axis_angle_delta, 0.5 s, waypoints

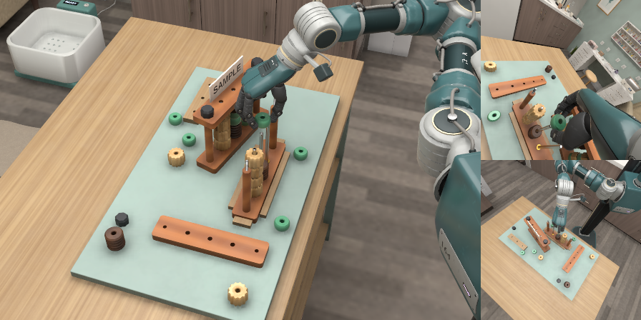R 325 -414 212, 0 0 -100, 100 3 0, 26, tips 15 24 124, 24 64 126, 6 65 125, -10 42 56, -22 42 51. Base. Camera 552 494 1064, -14 -68 -72, -98 20 0

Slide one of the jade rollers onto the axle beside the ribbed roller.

position: -0.3 -0.4 -1.6; rotation: 0.05 0.08 -1.00 1.3; gripper: 1.1; thumb: 0.2 1.3 -0.3; index: -0.1 -0.6 -0.2; middle: 0.0 -0.4 -0.2; ring: 0.0 0.0 0.0; little: 0.0 0.0 0.0
base: 0.0 0.0 0.0
